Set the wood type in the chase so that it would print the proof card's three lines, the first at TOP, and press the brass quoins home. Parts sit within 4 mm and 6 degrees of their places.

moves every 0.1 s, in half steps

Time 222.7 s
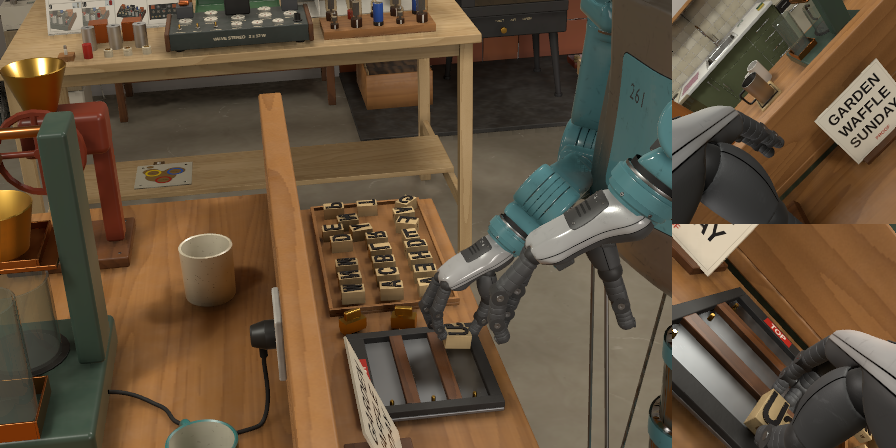C526 R534704570488599501402488483031t515524624i522570625m504569625e594668641 L546637465500600500600500501096t515512623i521394624m504394625e638598439

R503506500500500497500
R499504501502500487500
R494506500502500479500
R494512503502500482500
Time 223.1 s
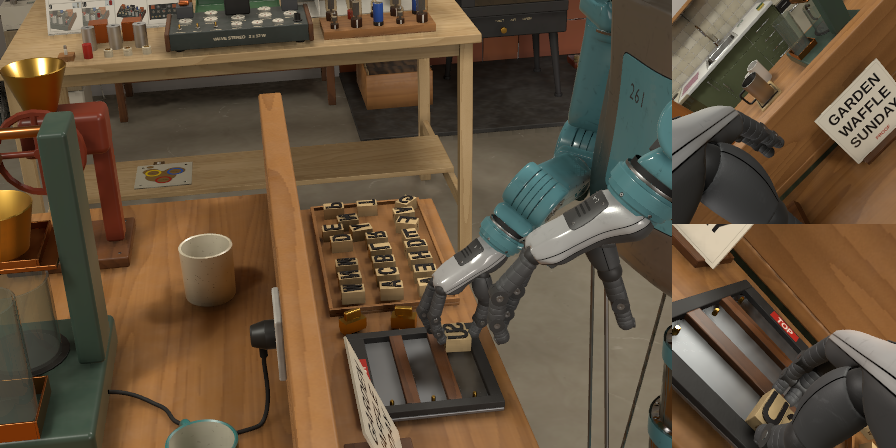C526 R533705570498600501401498483031t516524624i521571626m504570625e592668639 L546637465500600500600500501096t515512623i521394624m504394625e638598439

R496514504
R496508504500500497500
hold
R499504501
hold
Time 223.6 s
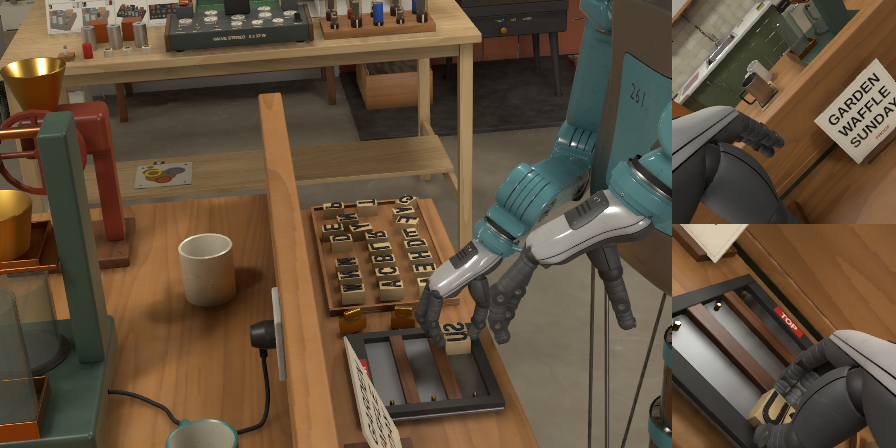C526 R533706571500600501402501483031t516524624i521571626m504569625e591668639 L547637465500600500600500501096t515512623i521394624m504394625e638598439

hold
R500500500
hold
hold
hold
R500500500
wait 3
Rt500512497i500492498m500496499
Rt500503500i500498500m500499500
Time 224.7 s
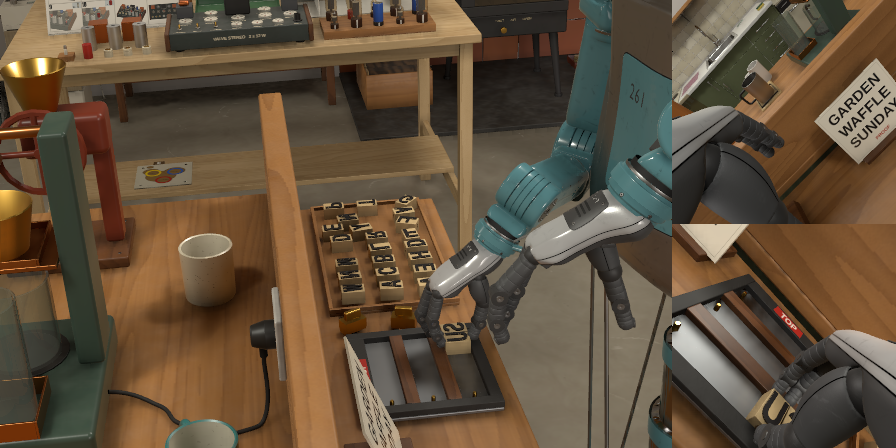C526 R533706571500600502402501483031t516524624i521571626m504569625e591668639 L546637465500600500600500501096t515512623i521394624m504394625e638598439

Rt500499500i500501500m500501500
Rt500499500i500501500m500501500
Rt500499500i500502500m500502500
Rt500498500i500502500m500503500
Rt500495500i500504500m500505500
Rt500496500m500503500
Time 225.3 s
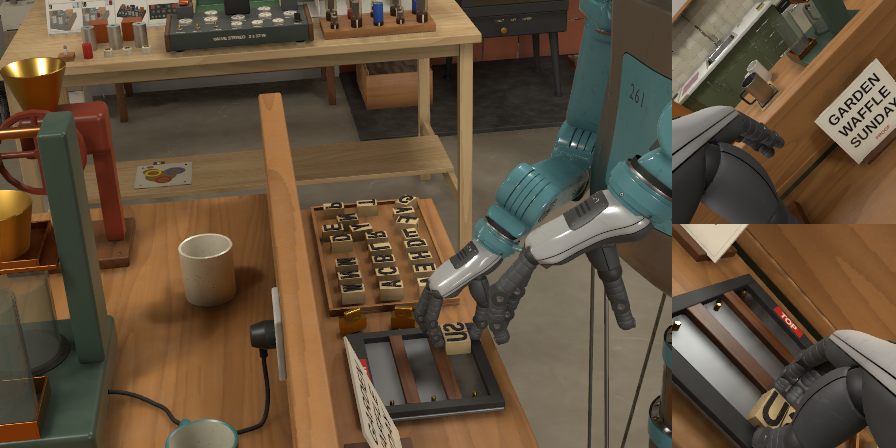C526 R533706571500600502401501483038t515521625i521574626m504573625e591668639 L546637465500600500600500501096t515512623i521394624m504394625e638598439

Ri500501500m500502500
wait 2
R499502501
R499504501
R499502501
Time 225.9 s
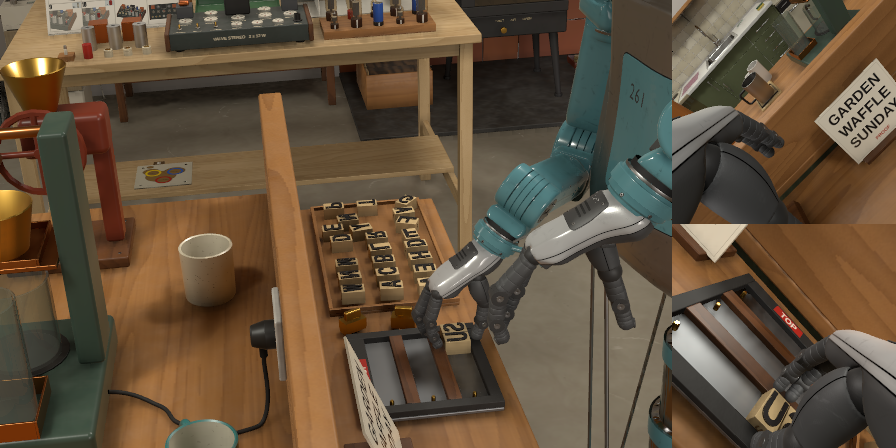C526 R533706571500600502401500483043t515518625i521576626m504576625e591668639 L546637465500600500600500501096t515512623i521394624m504394625e638598439

R500496500
R500480500
R497464503e482498504
R485462517500502500500e474494513
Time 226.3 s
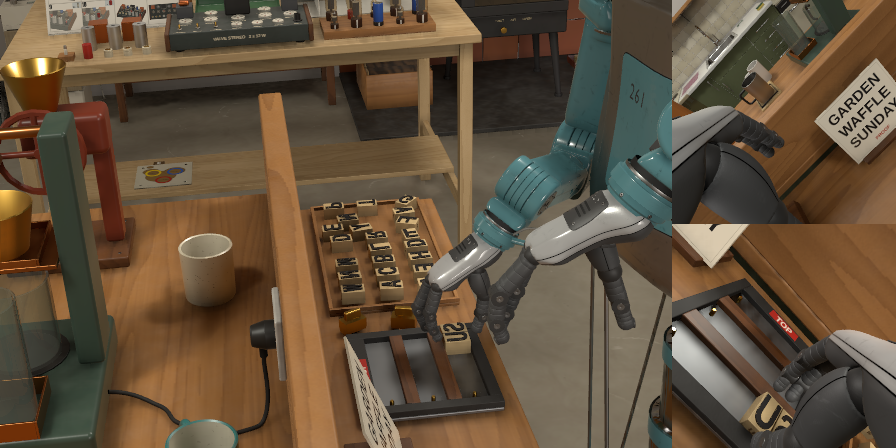C526 R533702571500600501401501483043t515518625i521575626m504576625e590668639 L546637465500600500600500501096t515512623i521394624m504394625e638598439

R471470533
R453484553499504499500
R439494566499506499500
R434500573500506500500
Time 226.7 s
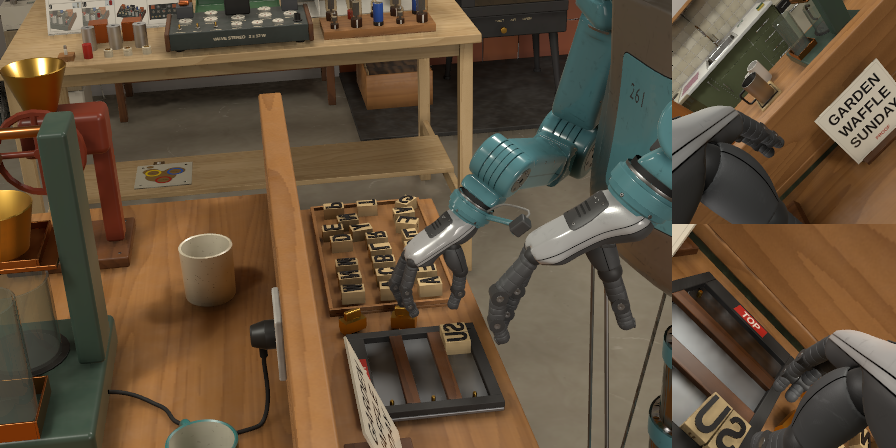C526 R524698581501600501401501486043t515518625i521575626m504576625e585666646 L546637465500600500600500501096t515512623i521394624m504394625e638598439

R434500573500506500500
R436500572499508501500
R436500572e476480545
R434506573500506500500e475478543
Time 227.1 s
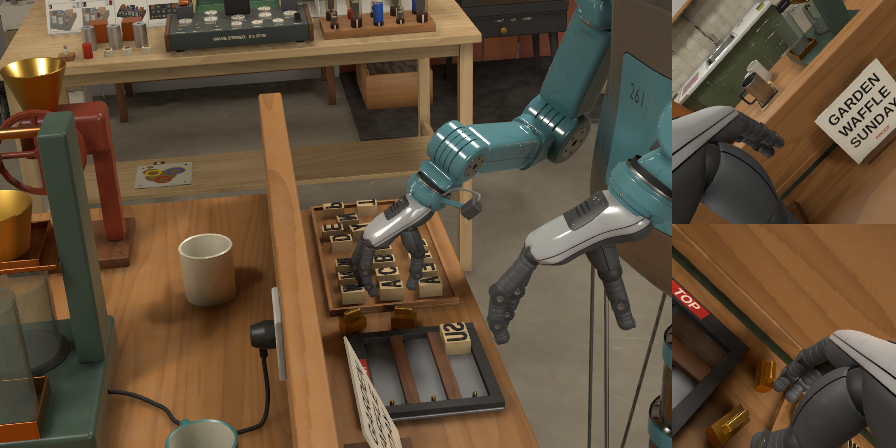C526 R510698597501600500401501490043t515518625i521575626m504576625e580662655 L546637465500600500600500501096t515512623i521394624m504394625e638598439

R437512571500506500500e479480536
R452516557499506501500e488486525
R466514540
R483508519
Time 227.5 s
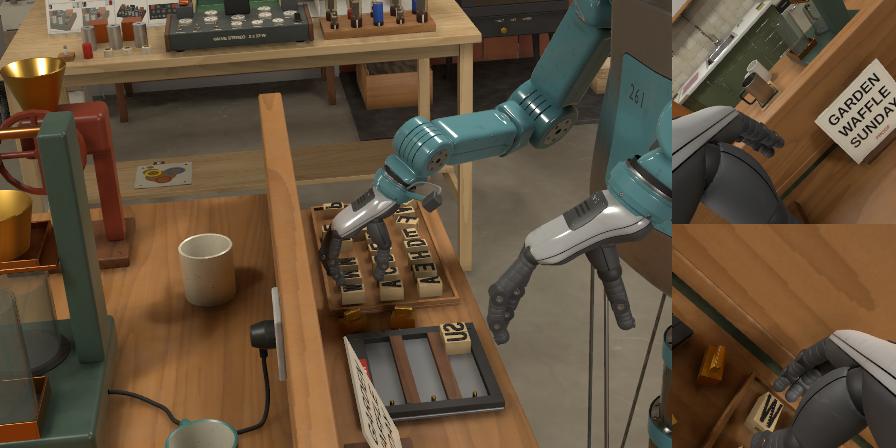C526 R499701609501600500400500494043t515518625i521575626m504576625e577659661 L546637465500600500600500501096t515512623i521394624m504394625e638598439

R493502507
hold
hold
hold
R496504496
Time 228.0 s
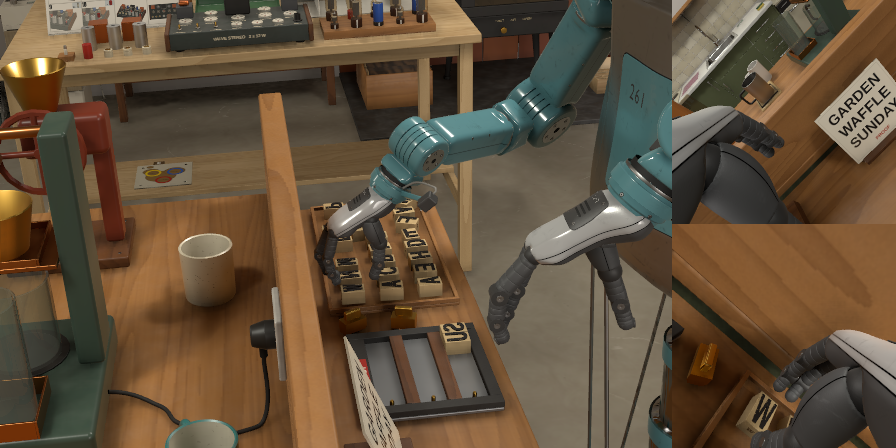C526 R498701610500600500400500494043t515518625i521575626m504576625e577659661 L546637465500600500600500501096t515512623i521394624m504394625e638598439

R492508491
R493514493
R497520497
R500520500
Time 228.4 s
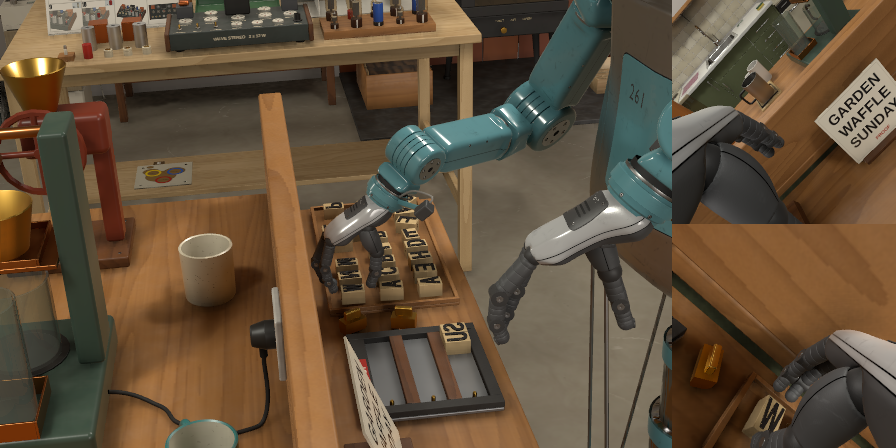C526 R497705609500600500400500494043t515518625i521575626m504576625e576659659 L546637465500600500600500501096t515512623i521394624m504394625e638598439

R501518501
hold
hold
hold
Rt500506500i500493500m500495500
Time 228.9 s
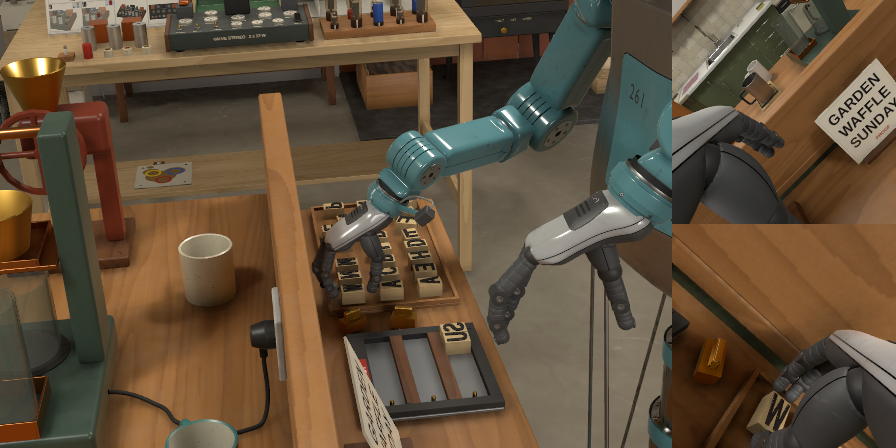C526 R497706609500600500400500494043t515518625i521575626m504575625e577660659 L546637465500600500600500501096t515512623i521394624m504394625e638598439

hold
Rt500506500i500493500m500495500
Rt500501500i500498500m500495500
Ri500498499m500495500
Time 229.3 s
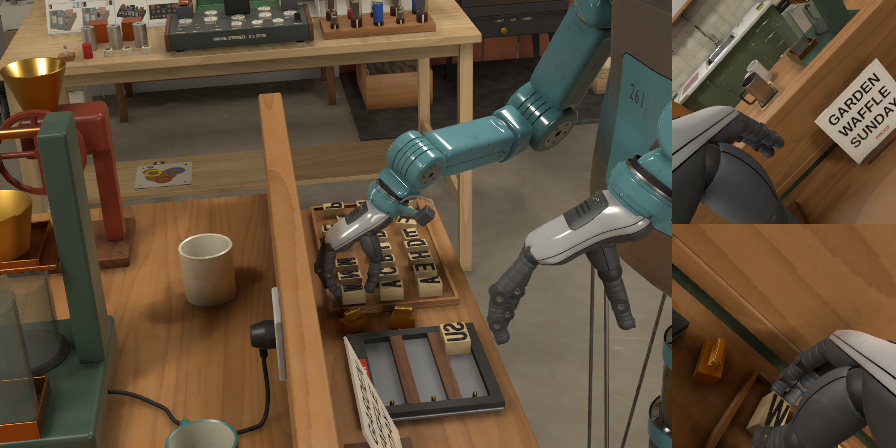C526 R497706609500600500400500494034t515521625i521570626m504570626e577660659 L546637465500600500600500501096t515512623i521394624m504394625e638598439

Rt500507498i500493498m500499499
Rt501514497i499490498m500499499
Rt501520495i499488497m500497498
Rt501518496m500495498
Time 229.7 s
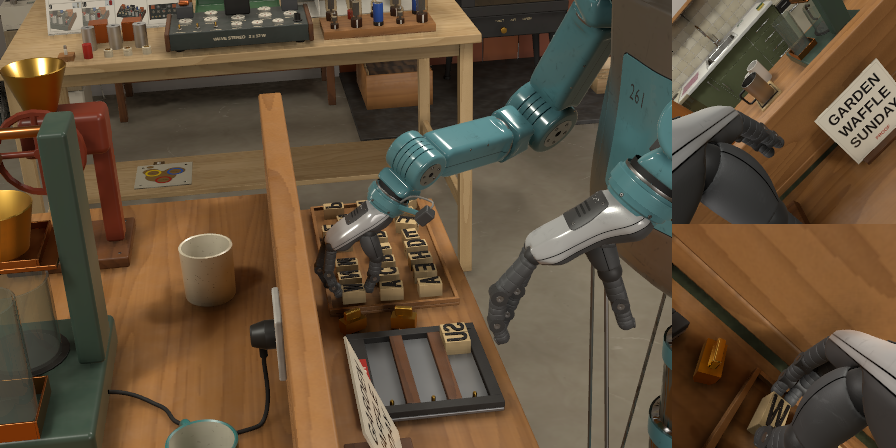C526 R497706609500600500400500494031t515523624i521568626m504570625e577660659 L546637465500600500600500501096t515512623i521394624m504394625e638598439

hold
R500498500t502517496
R500494500
R500480500
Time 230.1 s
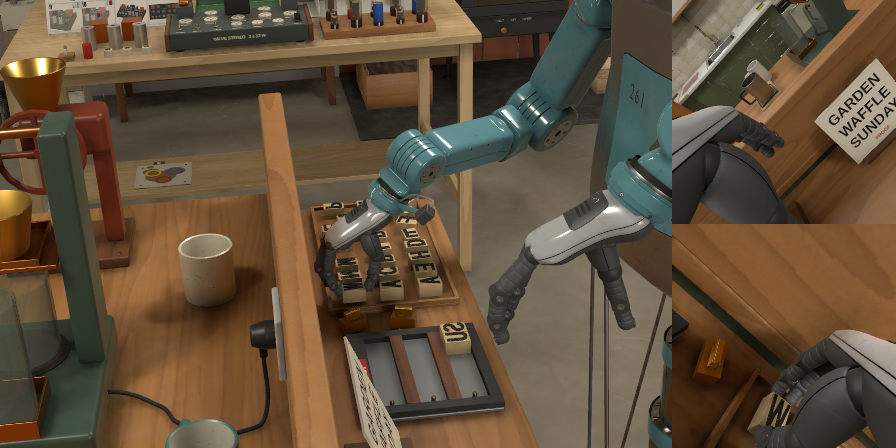C526 R497705609500600500400500494031t515523624i521568626m504569625e577660659 L546637465500600500600500501096t515512623i521394624m504394625e638598439

R499462499
R504458490
R515468475501500501500
R529482453
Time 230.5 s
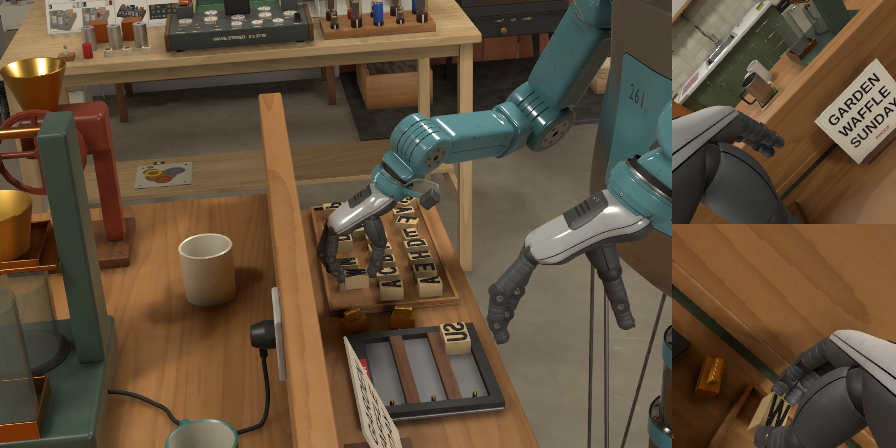C526 R499698605499600500400499494031t515523624i521568626m504569625e576660659 L546637465500600500600500501096t515512623i521394624m504394625e638598439

R543492435500498503500
R550498422500498506500
R552500418
R553502419501498504500e515518449
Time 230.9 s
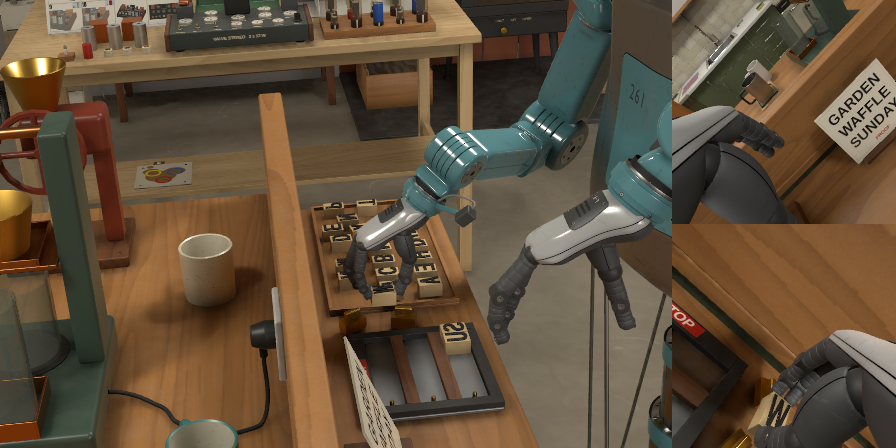C526 R508697591497600500400497493031t515523624i521568626m504569625e579664649 L546637465500600500600500501096t515512623i521394624m504394625e638598439

R553502419500498506500e517514451
R547504428
R537510443
R522512465499500501500
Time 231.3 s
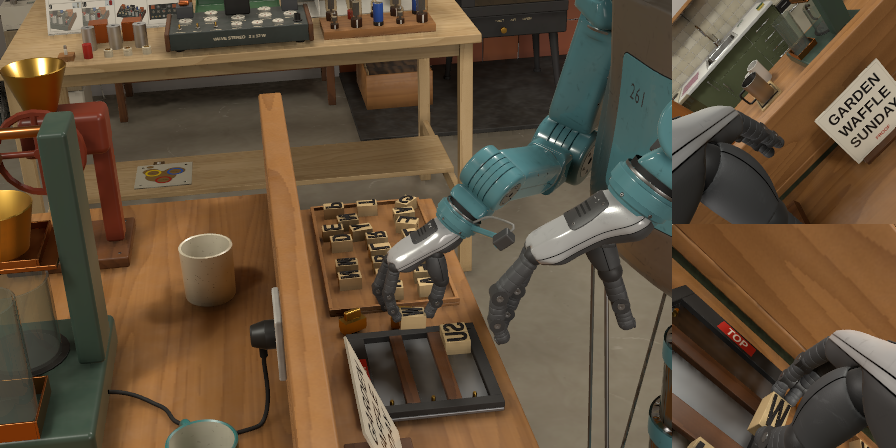C526 R518699575494600500400494492031t515523624i521568626m504569625e583667639 L546637465500600500600500501096t515512623i521394624m504394625e638598439

R509508486
R502502496
hold
hold
R500508503497502506500
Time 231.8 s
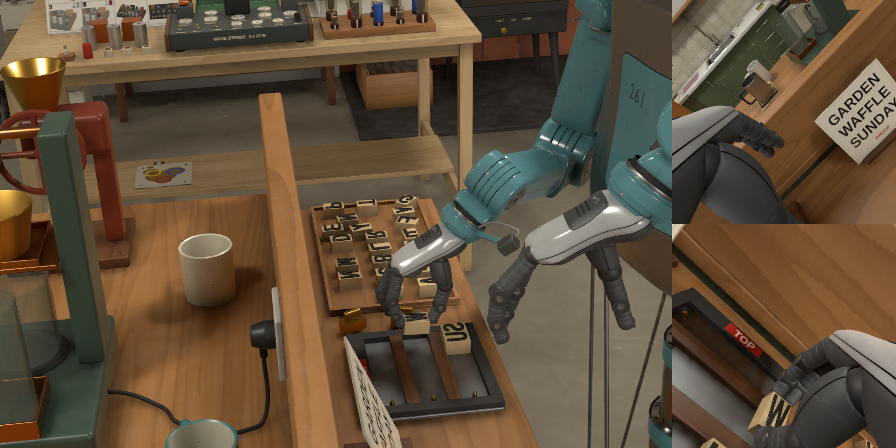C526 R519699574493600499401493492031t515523624i521568626m504569625e584667638 L546637465500600500600500501096t515512623i521394624m504394625e638598439

R501514504496502510500
R504520504497502508500
R503518503
R503512500
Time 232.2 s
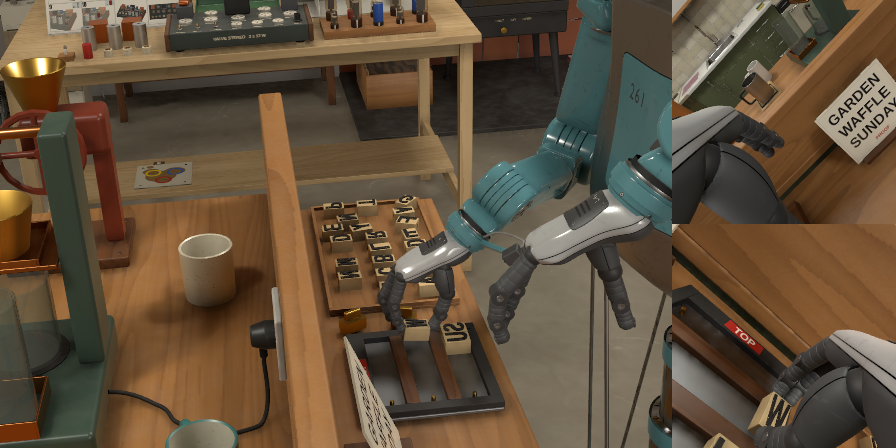C526 R519703574488599497401488494031t515523624i521568626m504569625e587667640 L546637465500600500600500501096t515512623i521394624m504394625e638598439

R503506500500500497500
R499504501500500489500
R494508503501500480500
R494512503502500482500
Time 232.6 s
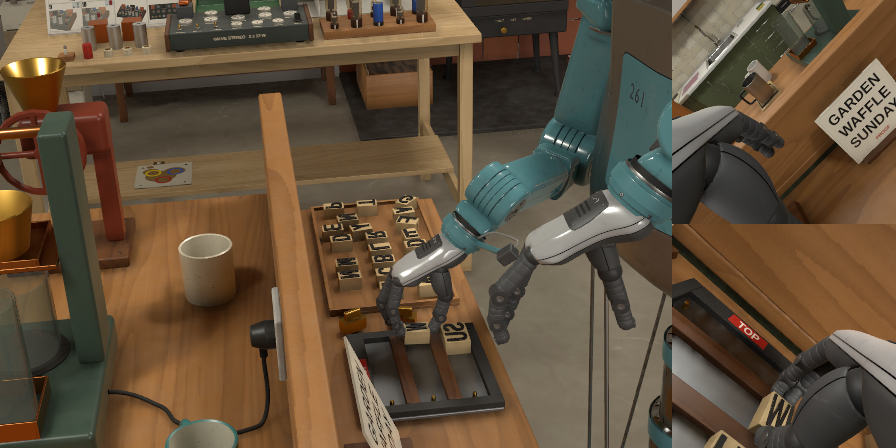C526 R519704575495600498400495494031t515523624i521568626m504570625e585667639 L546637465500600500600500501096t515512623i521394624m504394625e638598439

R494512503502500490500
R497508503
hold
hold
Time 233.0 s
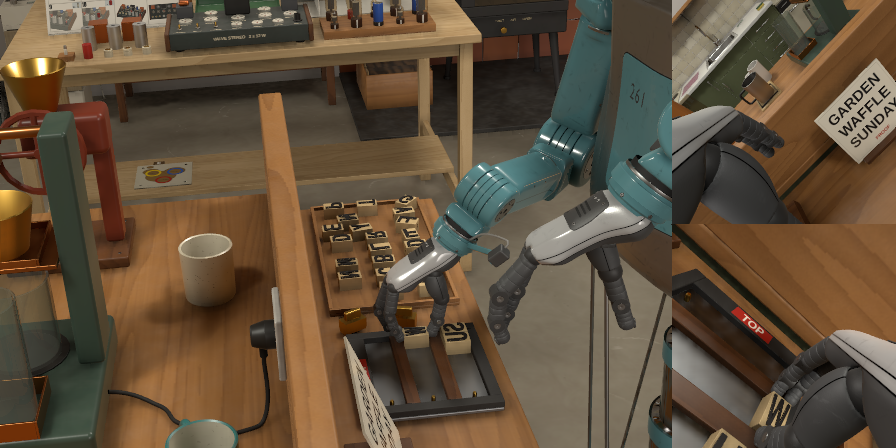C526 R519706575500600498400500494031t515523624i521568626m504569625e584667638 L546637465500600500600500501096t515512623i521394624m504394625e638598439

Rt502513497i500491498m500497499
Rt501504500i500497500m500499500
Rt500499500i500501500m500501500
Ri500501500m500501500
Rt499499500i500502500m500502500
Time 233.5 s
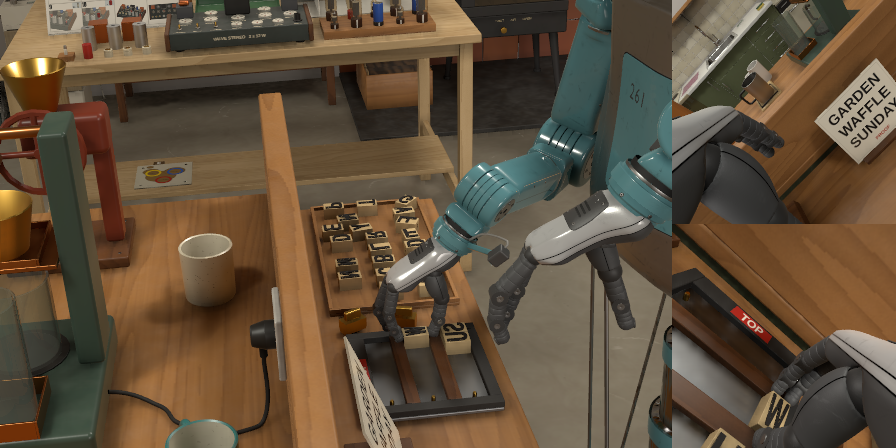C526 R518706575500600498400500494035t515521625i521570626m504571625e584667638 L546637465500600500600500501096t515512623i521394624m504394625e638598439

Rt500498500i500502500m500503500
Rt500497500i500503500m500503500
Rm500501500
Rt500499500i500503500m500501500
Rt500501500
hold
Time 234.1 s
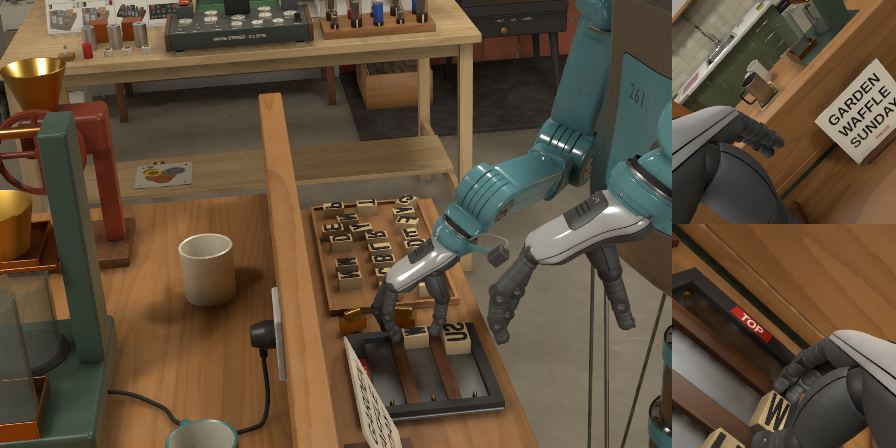C526 R518706575500600498400500494041t515519625i522575626m504574625e584667638 L546637465500600500600500501096t515512623i521394624m504394625e638598439

R501498499
R501494499
R501480499
R500466503
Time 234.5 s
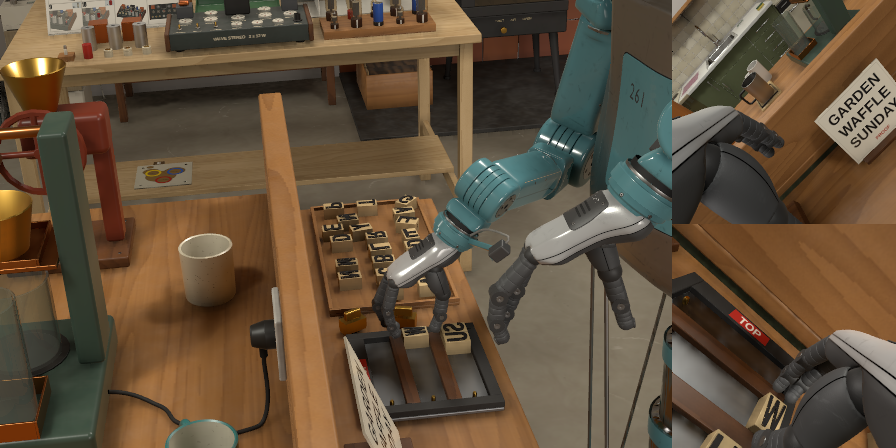C526 R519703575500600498400500494040t515519625i522575626m504574625e584667638 L546637465500600500600500501096t515512623i521394624m504394625e638598439

R504462518
R508470537501500499500
R514484558501498499500e509492555
R518494577
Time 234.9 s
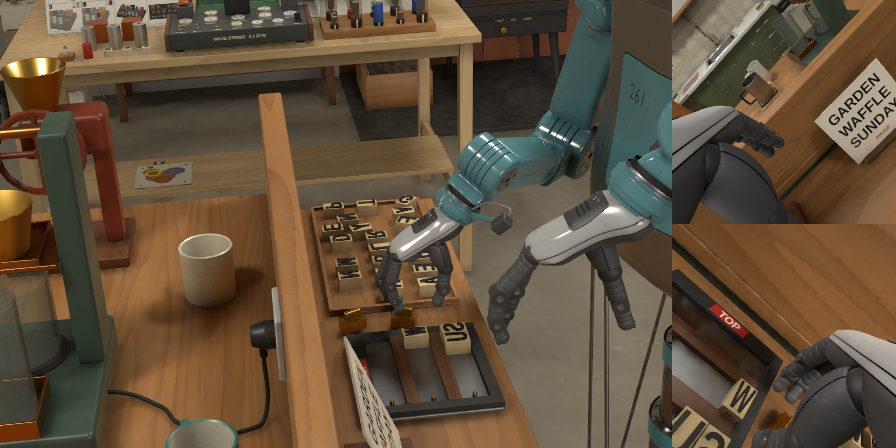C526 R521698584500600499400500493040t515519625i522575626m504574625e585666644 L546637465500600500600500501096t515512623i521394624m504394625e638598439

R519498584501498499500
R519500584503498500500
R519506584
R518512582
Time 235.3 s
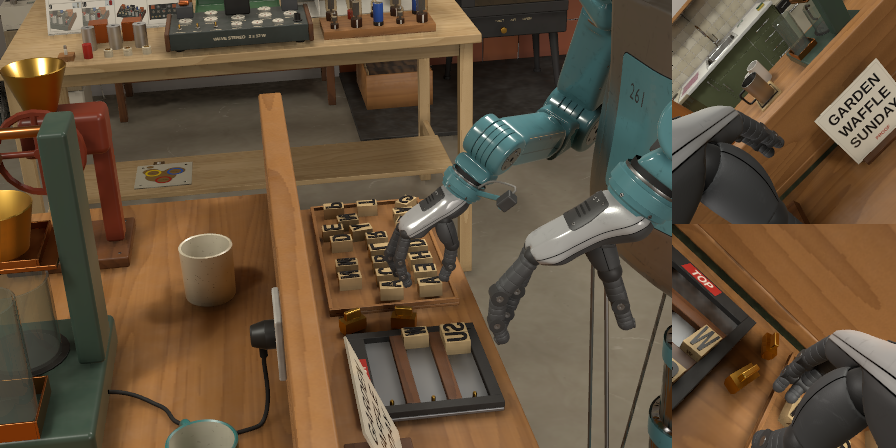C526 R525698603500600500400500492040t515519625i522575626m504574625e591662662 L546637465500600500600500501096t515512623i521394624m504394625e638598439

R515514568501498499500
R510516548
R505510526
hold
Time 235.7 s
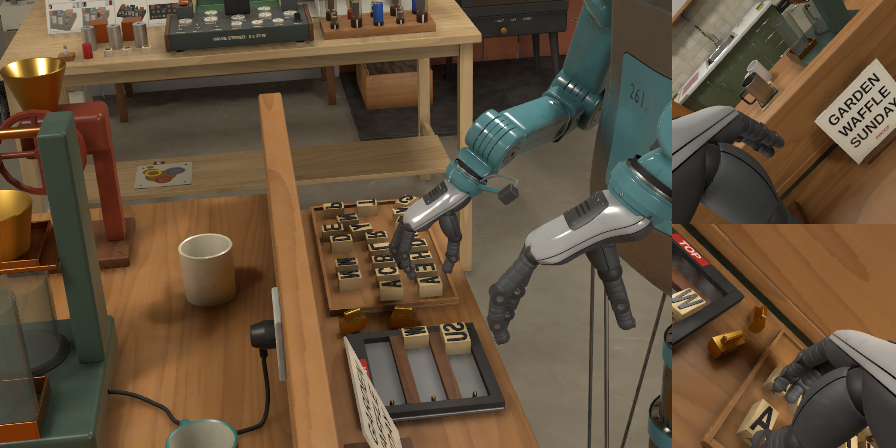C526 R527701611500600500400500491040t515519625i522575626m504574625e596657672 L546637465500600500600500501096t515512623i521394624m504394625e638598439

hold
hold
R503516500e501498501
R504528502e507500502
R503528500500500503500e508502500
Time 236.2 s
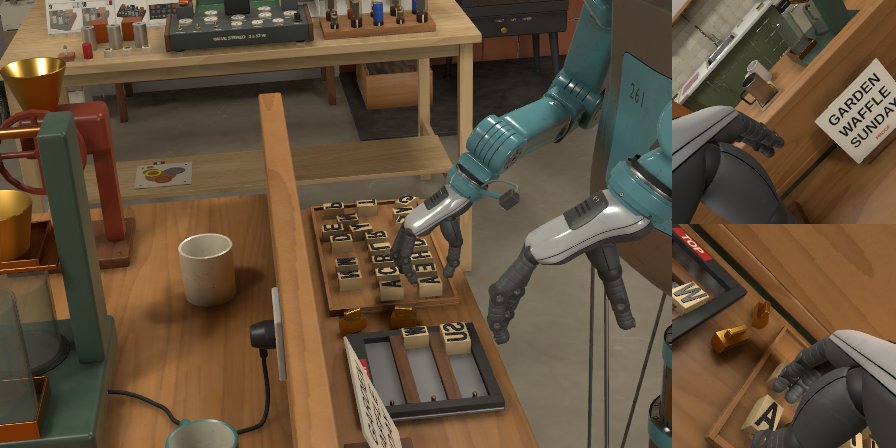C526 R527704612500600501400501491040t515519625i522575626m504574625e597656672 L546637465500600500600500501096t515512623i521394624m504394625e638598439

R500520500
R500510500500502500500
hold
hold
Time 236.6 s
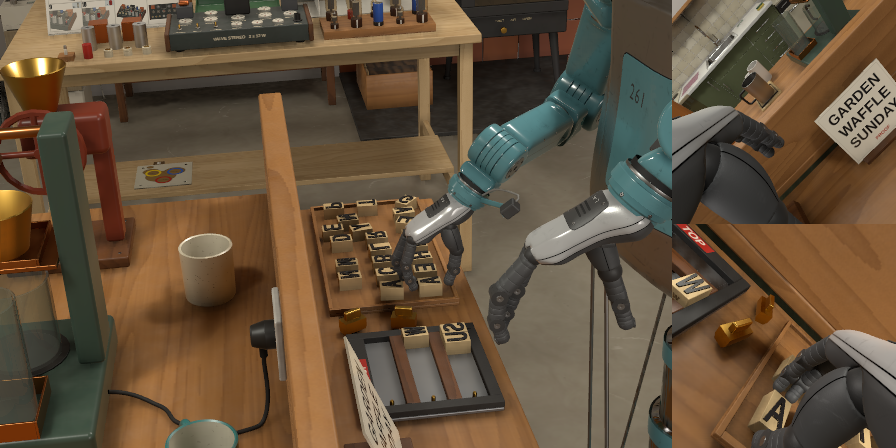C526 R528706612500600500400500492040t515519625i522575626m504574625e597657672 L546637465500600500600500501096t515512623i521394624m504394625e638598439

hold
Rt500506500i500493499m500496500
hold
Rt500505500i500494500m500496501
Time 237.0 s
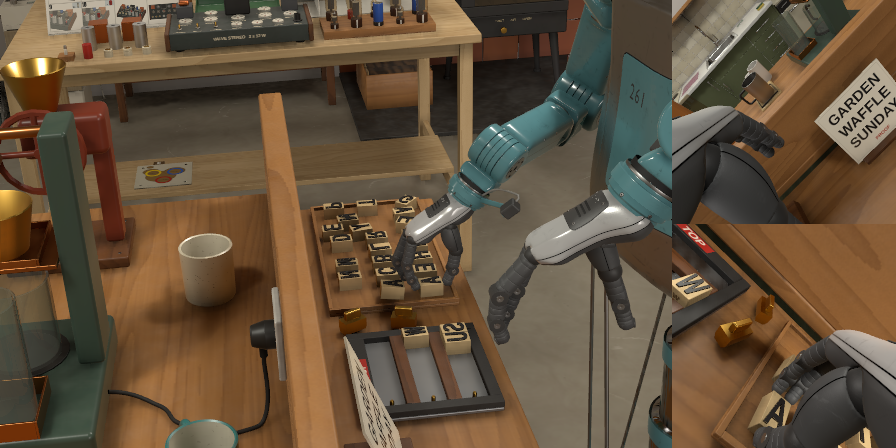C526 R528706611500600500400500492034t515522625i522570625m504572625e597657672 L546637465500600500600500501096t515512623i521394624m504394625e638598439

Rt500502499i500499500m500501500
Rt501508498i499496499m500499499
Rt501514497i499492498m500497499
Rt501516496i499489497m501495498
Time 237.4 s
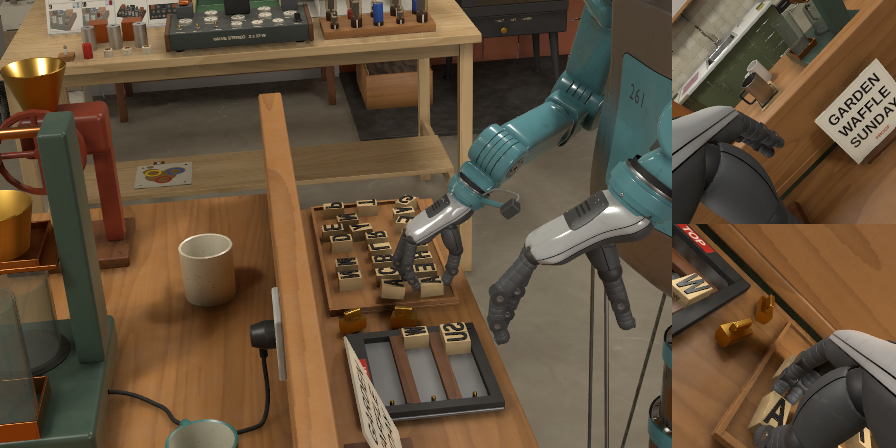C526 R528706611500600500400500492033t515523624i521570626m504572625e597657672 L546637465500600500600500501096t515512623i521394624m504394625e638598439

Rm501495499
hold
Rm500495499
R500498500t501515497
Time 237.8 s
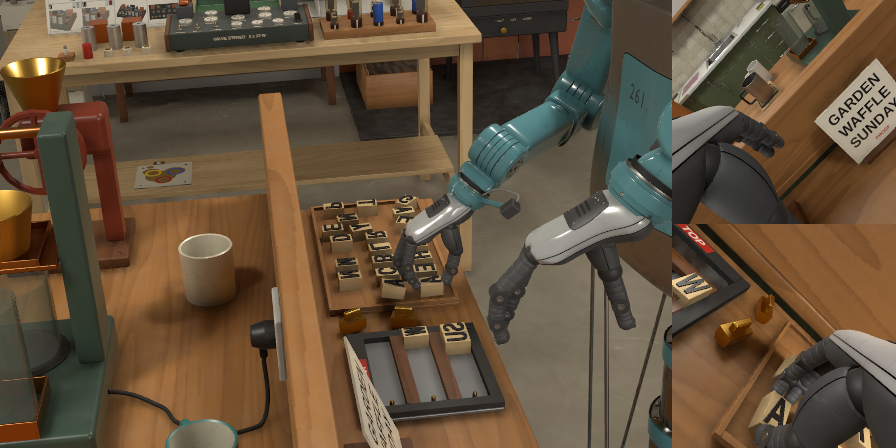C526 R528706612500600501400500492031t515524624i521570625m504571625e597657672 L546637465500600500600500501096t515512623i521394624m504394625e638598439

R500494500
R499480501
R499464501
R497458489
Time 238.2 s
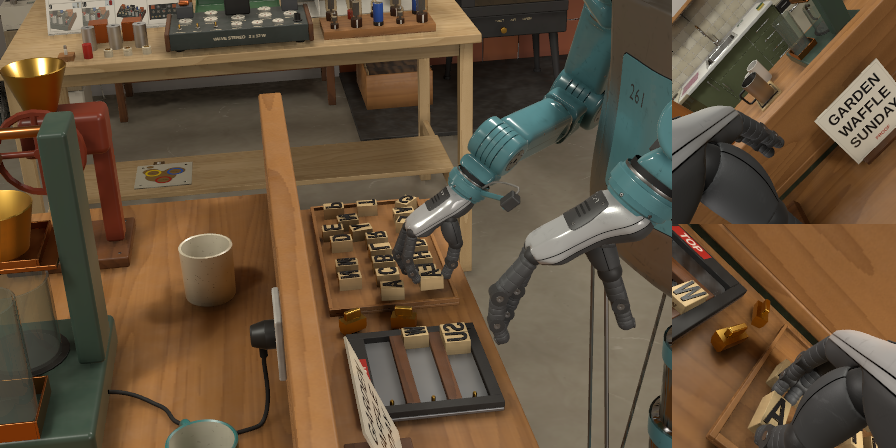C526 R528702612500600500400500492031t515524624i521570625m504571625e597656672 L546637465500600500600500501096t515512623i521394624m504394625e638598439

R494466467500500503500
R490482440
R485492418500500503500
R483498403498500504500
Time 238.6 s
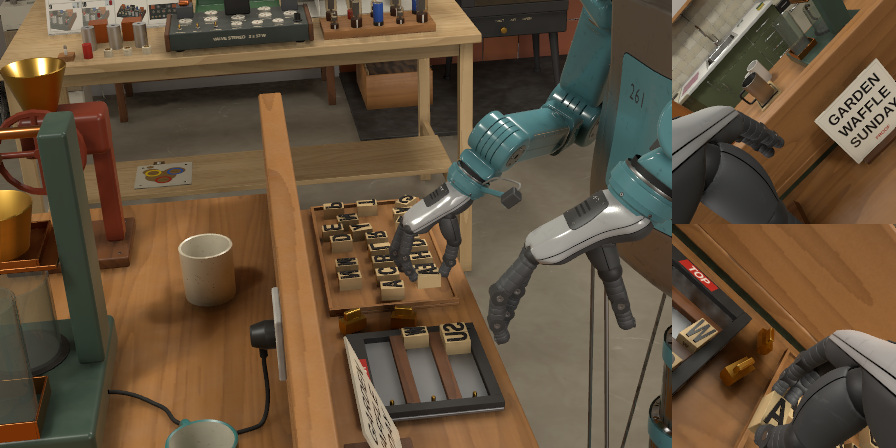C526 R525698600498600500400498492031t515524624i521570625m504571625e592662662 L546637465500600500600500501096t515512623i521394624m504394625e638598439

R483500398500498506500
R483500398500498506500e467522410
R483500398498500504500e468514411
R485504409498500504500e469506424
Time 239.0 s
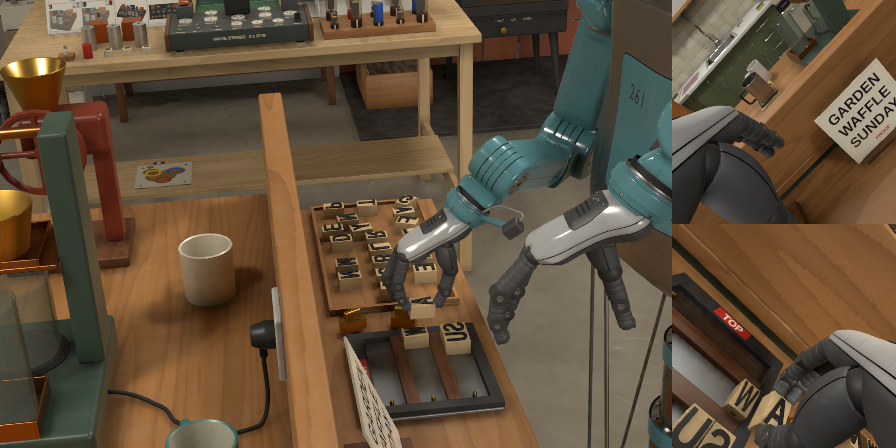C526 R521698579495600500400495492031t515524624i521570625m504571625e586667642 L546637465500600500600500501096t515512623i521394624m504394625e638598439

R488510429e467498451
R493512457500500503500e472496477
R496506482
hold
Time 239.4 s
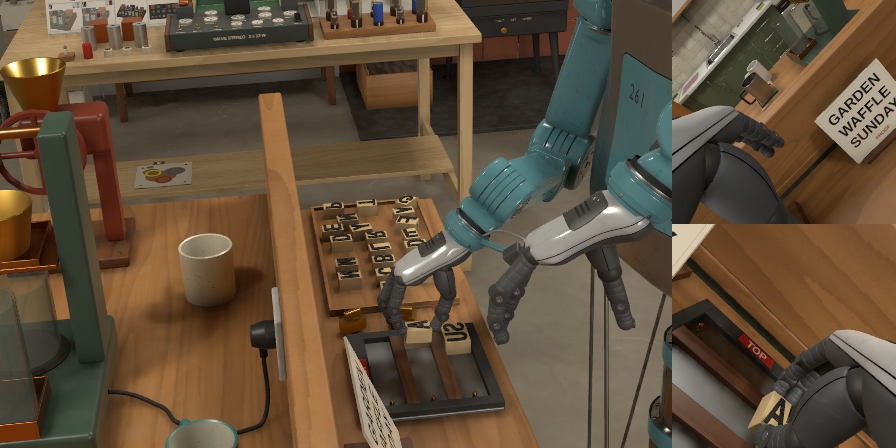C526 R520699568493600501401493492031t515524624i521570625m504571625e580667635 L546637465500600500600500501096t515512623i521394624m504394625e638598439

hold
hold
R503508503497502506500
R504516504496506510500
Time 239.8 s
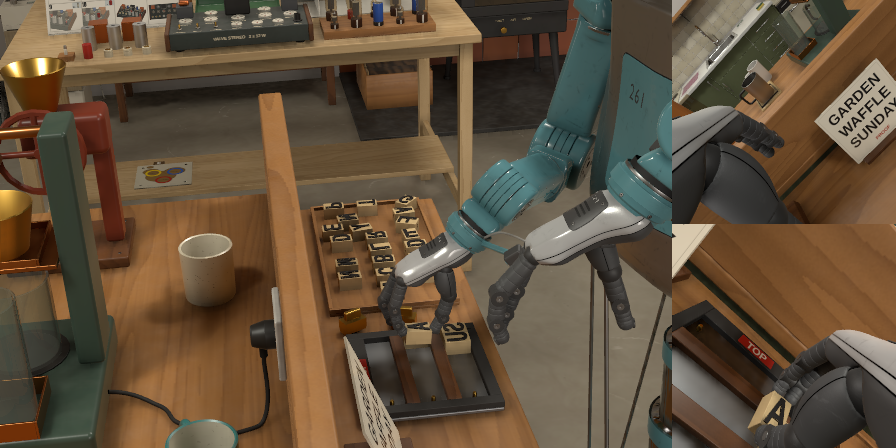C526 R520700568490600499401490493031t515524624i521570625m504571625e581667635 L546637465500600500600500501096t515512623i521394624m504394625e638598439

R504520504
R503518500
R503512500
R503506500500500497500
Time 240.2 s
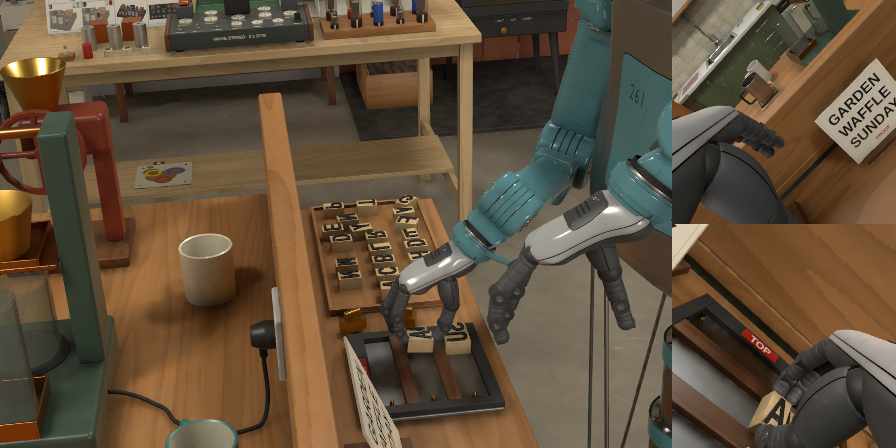C526 R520703568489599498401489494031t515524624i521570625m504571625e583667636 L546637465500600500600500501096t515512623i521394624m504394625e638598439

R499506501500500489500e479494501
R494508500502500482500e459488500
R494512503502500484500e467490501
R494512506500500489500
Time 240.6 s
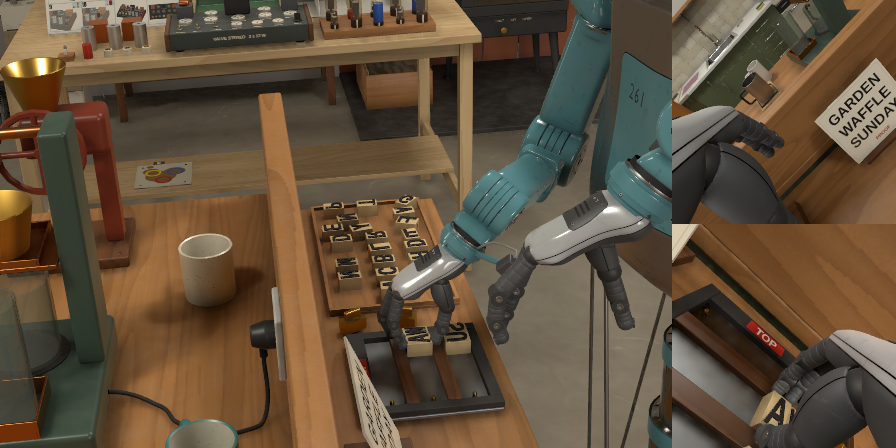C526 R520706569499600499400499494031t515524624i521570625m504571625e578666636 L546637465500600500600500501096t515512623i521394624m504394625e638598439

hold
R499502501
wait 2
Rt501512497i500492498m500496499
Rt500504500i500497500m500499500
Rt500499500i500501500m500501500
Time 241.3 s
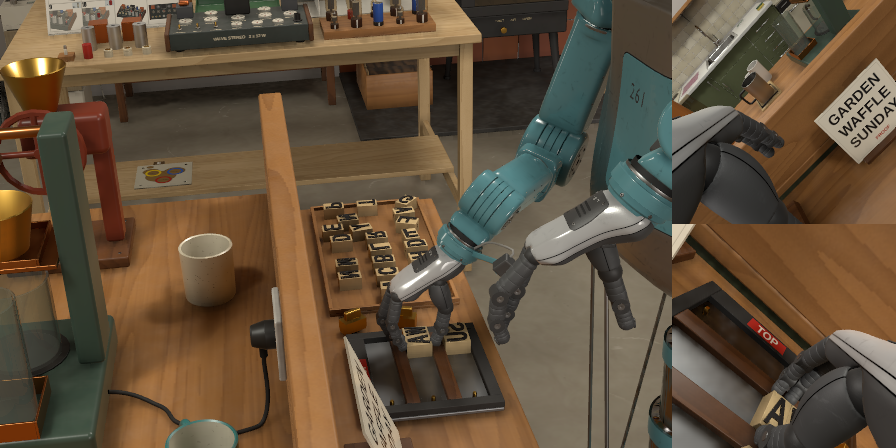C526 R519706569500600499400500494033t515523625i521570625m504571625e577665636 L546637465500600500600500501096t515512623i521394624m504394625e638598439

Rt500499500i500501500
Rt500499500i500502500m500502500
Rt500498500i500502500m500503500
Rt500498500i500503500
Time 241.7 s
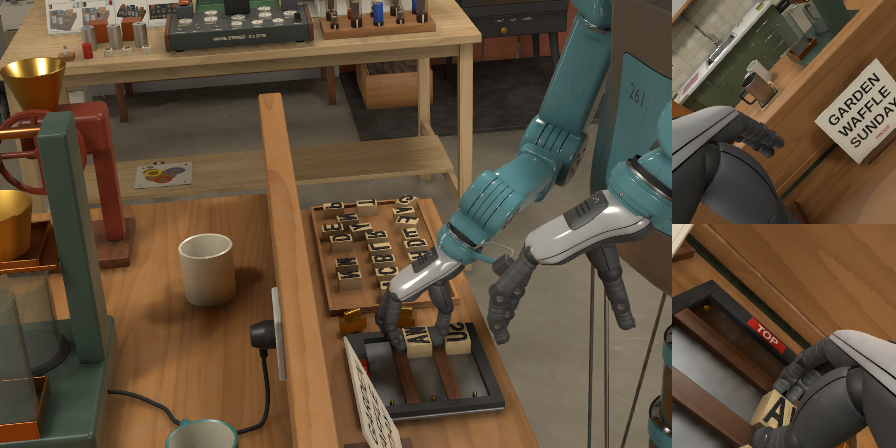C526 R519706569500600499400500494037t515521625i521572625m504574625e577666636 L546637465500600500600500501096t515512623i521394624m504394625e638598439

Rt500498500m500501500
Rm500499500
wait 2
R500498500
R500494500
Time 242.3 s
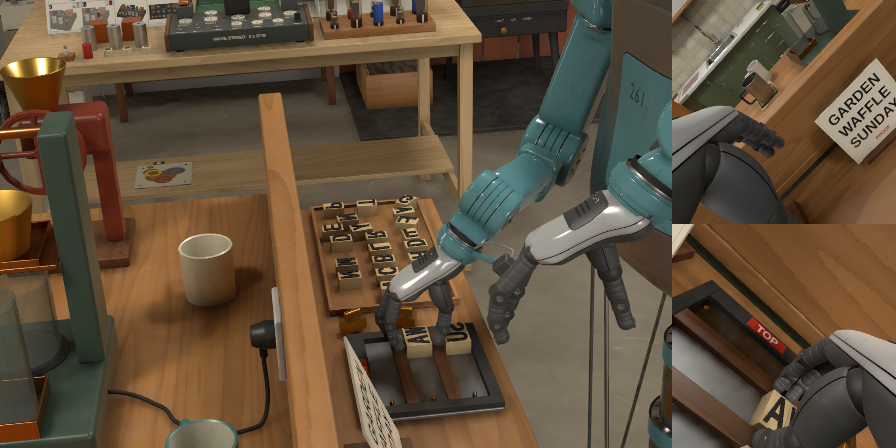C526 R519706569500600499400500494039t515520625i521574625m504573625e577666636 L546637465500600500600500501096t515512623i521394624m504394625e638598439

R500480500i500499500
R497466503t500499500
R490462518i499500500m500501500
R481468541i500501500
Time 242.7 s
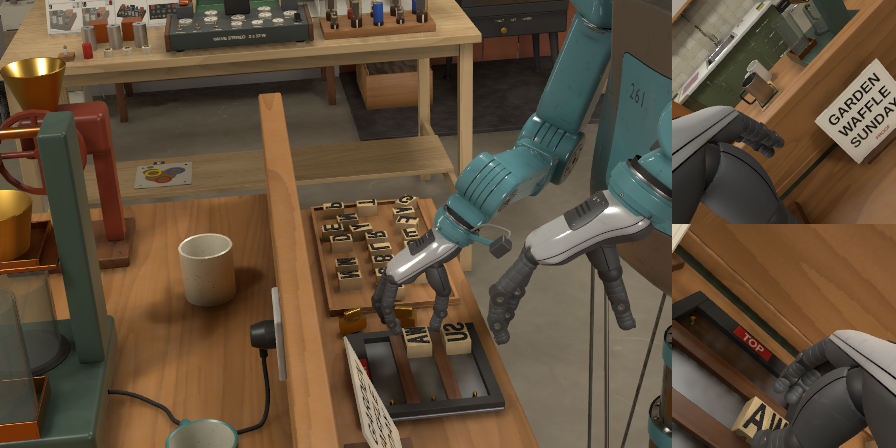C526 R518699572500600499400500494040t515519625i521574625m504574625e576665637 L546637465500600500600500501096t515512623i521394624m504394625e638598439

R470482567500498500500
R462496585
R457502594500498500500
R457500594e490474576
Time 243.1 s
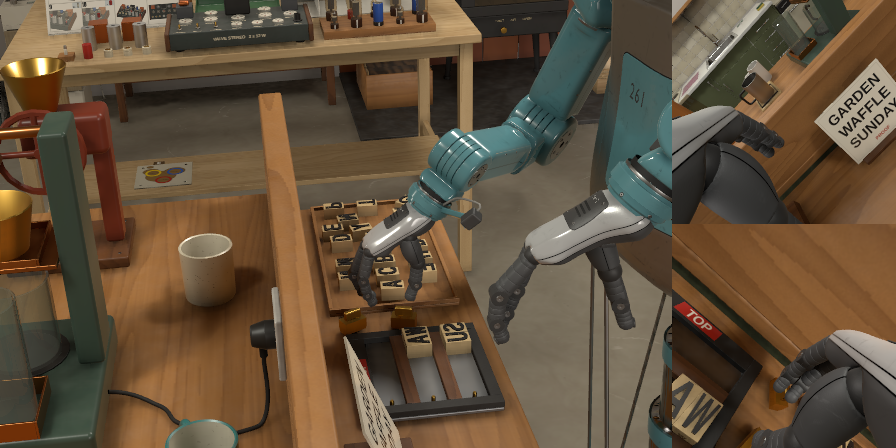C526 R510698590500600499400500493040t515519625i521574625m504574625e575662650 L546637465500600500600500501096t515512623i521394624m504394625e638598439

R457500594500498500500e490468576
R457502594500498500500
R457506594500498500500
R457512591500498500500
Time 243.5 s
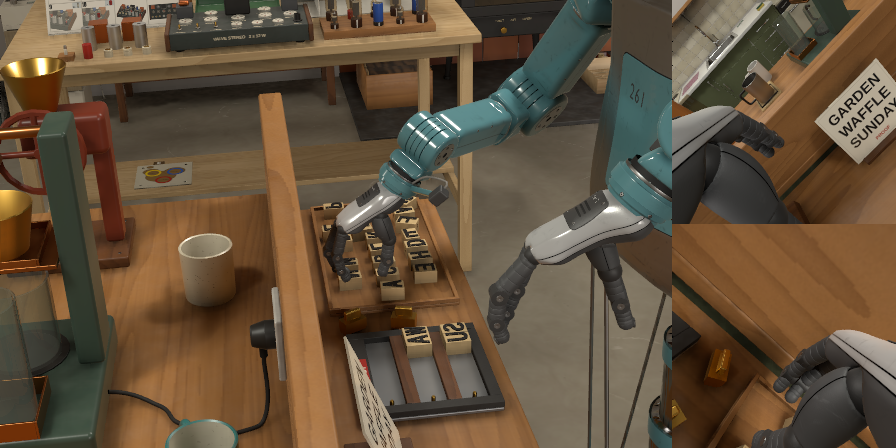C526 R501699610500600499400500491040t515519625i521575625m504574625e574655666 L546637465500600500600500501096t515512623i521394624m504394625e638598439

R464514575501498501500
R475514555
R488510528
R497504508
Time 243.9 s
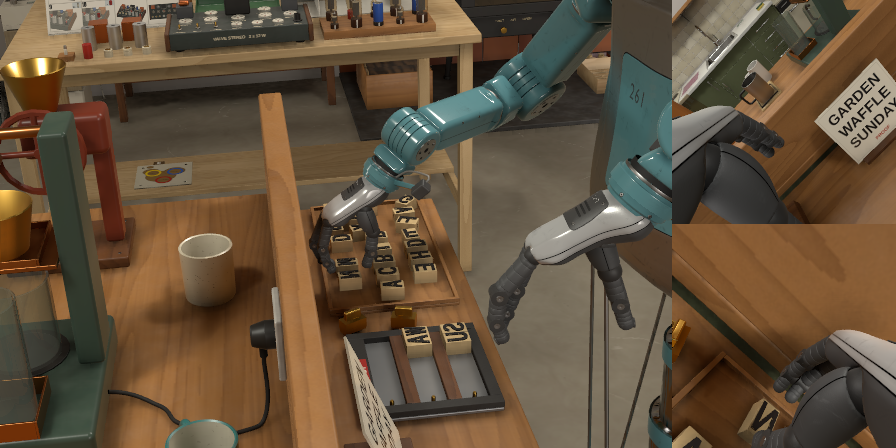C526 R496701619500600499400500491040t515519625i521575625m504574625e574651672 L546637465500600500600500501096t515512623i521394624m504394625e638598439

hold
hold
R500514500500498500500
R501524501501496499500
R501526501
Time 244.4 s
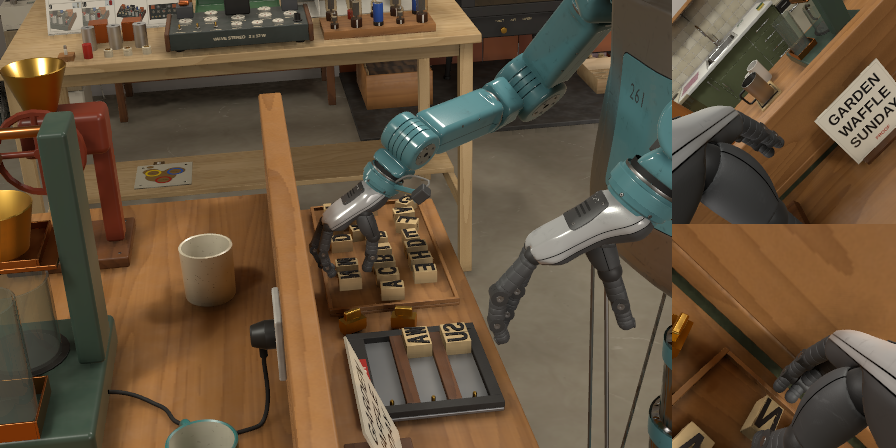C526 R496703620500600500401500490040t515519625i521575625m504574625e575651672 L546637465500600500600500501096t515512623i521394624m504394625e638598439

R500518500
R501510499
hold
hold
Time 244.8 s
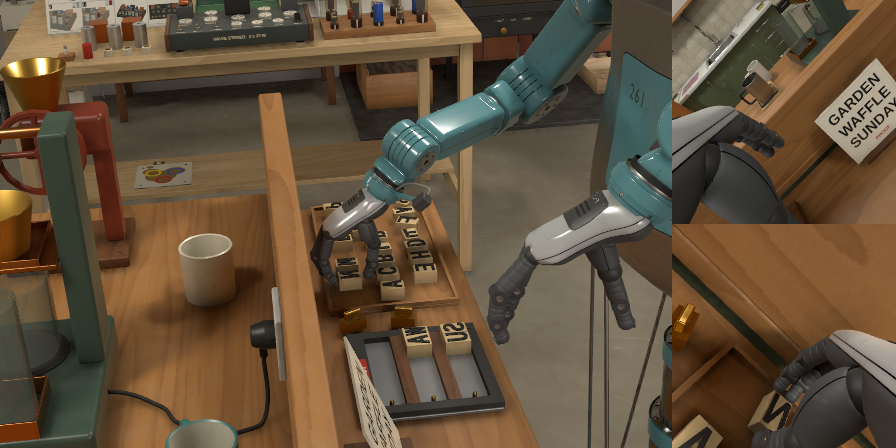C526 R496706619501600500401501489040t515519625i521575625m504574625e575652671 L546637465500600500600500501096t515512623i521394624m504394625e638598439

hold
Rt500506500i500495500m500495500
hold
Rt500506500i500495500m500495500
Rt500502500i500499500m501500500
